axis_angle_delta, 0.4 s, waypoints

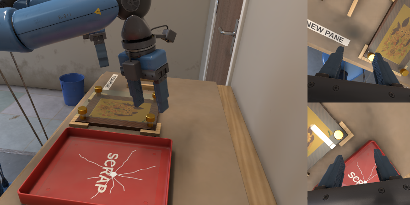R 573 -129 133, 21 4 -98, 86 -49 16, 60. L 385 129 132, 20 -6 -98, 30 -95 12, 60. Base. Camera 622 -622 401, -8 88 -47, 99 11 5

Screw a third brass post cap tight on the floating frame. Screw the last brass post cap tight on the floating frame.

done
